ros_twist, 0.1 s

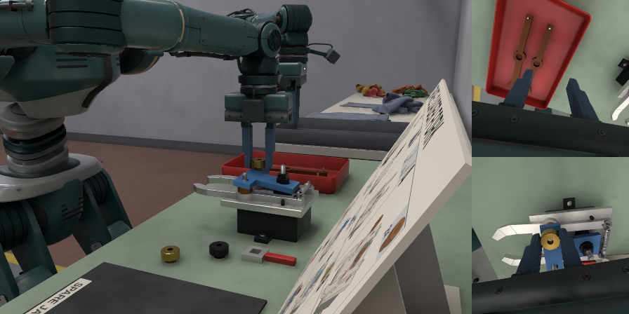R 465 19 106, 0 0 -100, 99 11 0, 26. L 460 242 152, 0 0 -100, 14 -99 0, 51. Base. Camera 727 -672 294, -40 89 -24, 91 40 -2

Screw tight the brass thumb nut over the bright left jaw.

right_twist: {linear: {x: 0.000, y: 0.000, z: 0.000}, angular: {x: 0.03, y: 0.03, z: 1.08}}
right_gripper: {position: 0.017}
left_twist: {linear: {x: 0.000, y: 0.000, z: 0.000}, angular: {x: 0.00, y: 0.00, z: 0.00}}
left_gripper: {position: 0.051}
cmd_vel: {linear: {x: 0.000, y: 0.000}, angular: {z: 0.00}}
